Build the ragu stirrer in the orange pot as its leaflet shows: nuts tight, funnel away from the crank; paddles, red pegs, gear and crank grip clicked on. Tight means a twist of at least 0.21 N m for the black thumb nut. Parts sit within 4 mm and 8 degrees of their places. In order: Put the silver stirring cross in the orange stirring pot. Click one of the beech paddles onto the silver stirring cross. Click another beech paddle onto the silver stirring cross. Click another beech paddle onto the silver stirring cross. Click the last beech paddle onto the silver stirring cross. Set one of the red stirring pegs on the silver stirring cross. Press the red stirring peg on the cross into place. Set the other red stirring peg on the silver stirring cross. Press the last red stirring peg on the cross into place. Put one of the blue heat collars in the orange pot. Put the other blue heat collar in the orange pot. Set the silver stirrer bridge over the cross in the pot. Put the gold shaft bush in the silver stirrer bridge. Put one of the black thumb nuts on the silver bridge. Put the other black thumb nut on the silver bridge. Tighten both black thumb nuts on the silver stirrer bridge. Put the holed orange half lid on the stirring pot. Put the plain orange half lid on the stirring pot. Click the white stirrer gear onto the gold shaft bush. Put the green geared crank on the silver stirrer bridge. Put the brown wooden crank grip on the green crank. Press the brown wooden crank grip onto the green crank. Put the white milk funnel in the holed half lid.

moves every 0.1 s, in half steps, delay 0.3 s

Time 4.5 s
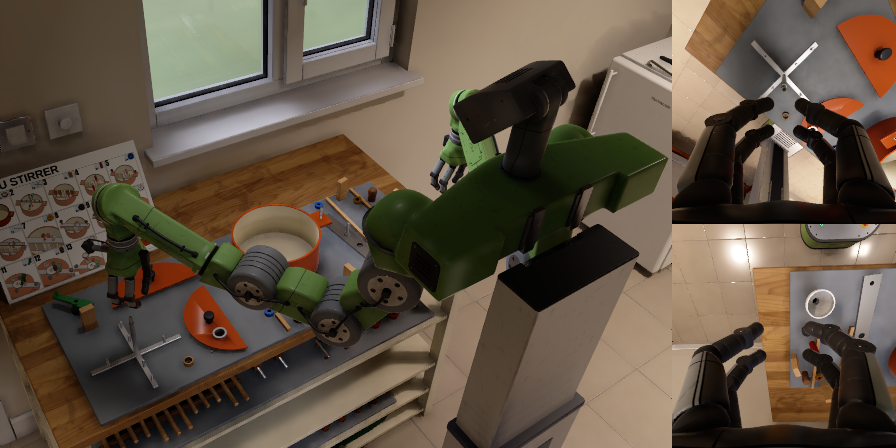C541 R596791634500600500418500443045t518470647i518530646m482530646r482470646e615753562 L409786516500600500519500598022t518519646i518481647m482481647r482520647e481744491

hold
hold
hold
hold
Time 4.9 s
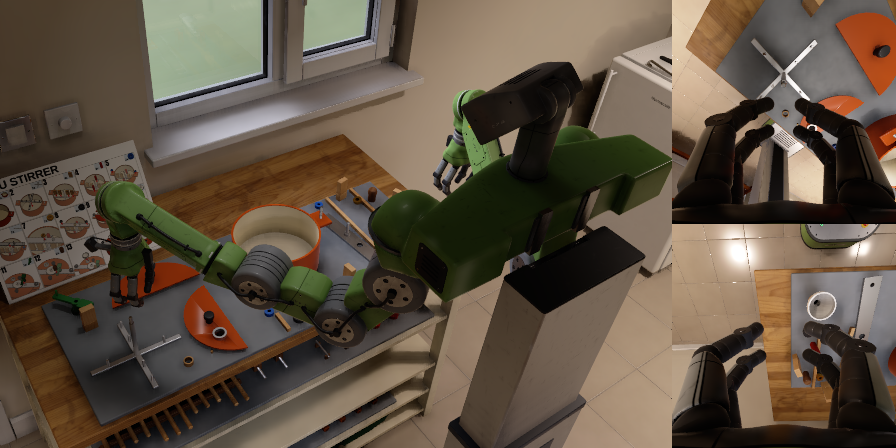C541 R598791633500600500417500444045t518470647i518530646m482530646r482470646e615753562 L411784516500600500519500598022t518519646i518481647m482481647r482520647e480744492

hold
hold
hold
R501508499e499508504 L503506500e497508503
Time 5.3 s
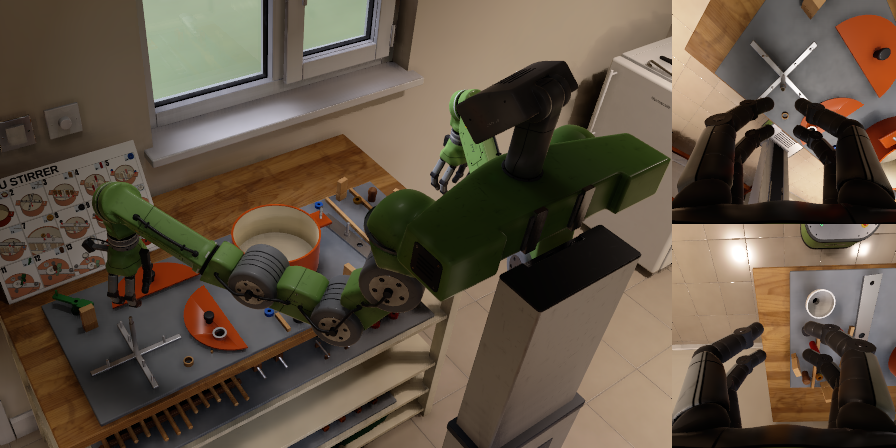C541 R597791633500600500418500443045t518470647i518530646m482530646r482470646e614753562 L409785516500600500520500598022t518519646i518481647m482481647r482520647e480744492

R500524500e499524504 L501522501e497522503
R500538500e499538504 L500538500e499536501
R501542499e499542501 L501542499e499542501
R501538499e499540501 L503538497e499542501
